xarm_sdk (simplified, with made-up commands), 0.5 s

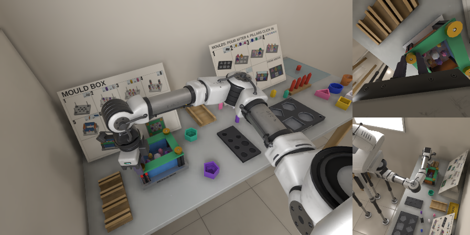R 598 274 103, 0 0 -100, 90 -43 0, 25. Base. Camera 237 259 597, 70 -25 -67, -43 -90 -11
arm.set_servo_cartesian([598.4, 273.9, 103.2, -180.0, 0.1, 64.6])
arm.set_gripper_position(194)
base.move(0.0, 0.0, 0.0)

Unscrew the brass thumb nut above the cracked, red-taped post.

arm.set_servo_cartesian([598.6, 273.9, 104.3, -180.0, 0.0, 51.9])
arm.set_gripper_position(310)
base.move(-0.1, 0.0, 0.0)
